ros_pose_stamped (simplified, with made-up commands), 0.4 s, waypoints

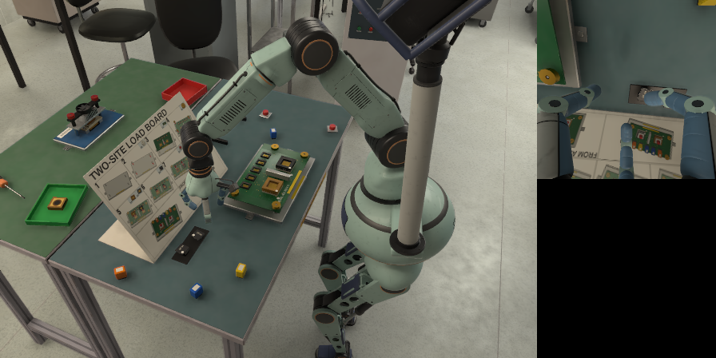R 451 206 83, -1 0 -100, 57 82 -1, 65, tips 0 -49 147, 30 18 137, -32 19 139. Base. Camera 106 986 987, 15 -71 -68, -98 -21 1
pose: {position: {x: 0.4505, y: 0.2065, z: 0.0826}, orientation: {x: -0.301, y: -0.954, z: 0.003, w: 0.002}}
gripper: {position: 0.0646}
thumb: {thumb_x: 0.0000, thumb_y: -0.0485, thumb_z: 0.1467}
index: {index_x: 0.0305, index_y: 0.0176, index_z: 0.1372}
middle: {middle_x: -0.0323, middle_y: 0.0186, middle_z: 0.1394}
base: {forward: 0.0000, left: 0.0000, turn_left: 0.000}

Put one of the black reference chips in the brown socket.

pose: {position: {x: 0.4660, y: 0.2351, z: 0.0492}, orientation: {x: -0.198, y: -0.980, z: 0.001, w: -0.001}}
gripper: {position: 0.0451}
thumb: {thumb_x: 0.0000, thumb_y: -0.0304, thumb_z: 0.1343}
index: {index_x: 0.0259, index_y: 0.0149, index_z: 0.1325}
middle: {middle_x: -0.0264, middle_y: 0.0155, middle_z: 0.1326}
